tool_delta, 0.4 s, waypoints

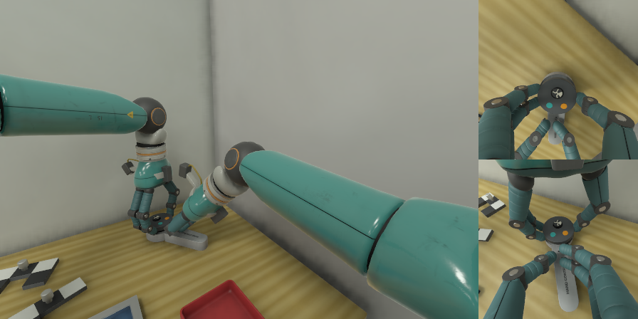R -135 266 386, -63 70 33, 45 -1 89, 3, tips 0 -11 145, 12 9 146, -12 9 146. L -184 269 416, 0 100 0, 38 0 93, 50, tips 0 34 145, 12 -34 146, -12 -34 146. Base. Camera 1090, 0 29 96, 100 0 0

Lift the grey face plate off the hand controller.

R490499508501499501508t500500500i500499500m500516506 L501500475500500500485t500470490i500523495m500523495 B500500500
